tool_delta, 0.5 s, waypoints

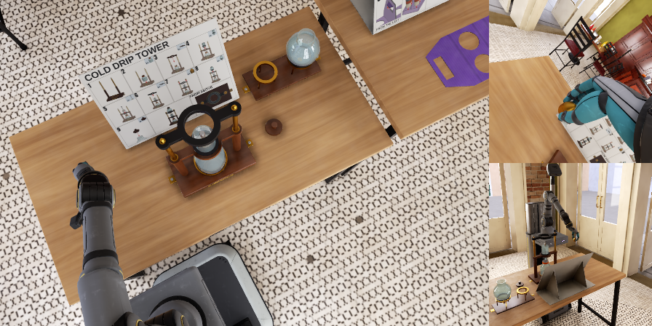R -377 937 184, -1 100 0, -66 -1 75, 17, tips 11 26 106, 19 55 105, 3 57 104. Base. Camera 1210, 0 97 24, 100 0 0

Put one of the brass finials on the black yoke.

R359452350501499507486t501517495i499494498m500491497 B500500500
